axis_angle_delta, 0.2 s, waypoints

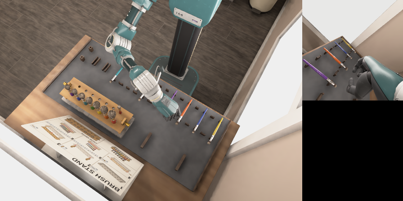R 496 140 97, 10 10 -99, -3 100 9, 9, tips 18 30 106, 18 64 108, 6 43 74, -9 40 66, -21 39 59. Base. Camera 857 191 1083, -36 -14 -92, -48 88 6

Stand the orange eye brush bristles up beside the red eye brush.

position: -0.6 2.7 -0.9; rotation: -0.07 0.97 -0.21 9.3; thumb: 0.0 0.0 0.0; index: 0.0 0.0 0.0; middle: 0.0 0.0 0.0; ring: 0.0 0.0 0.0; little: -0.1 0.0 -0.1
base: 0.0 0.0 0.0
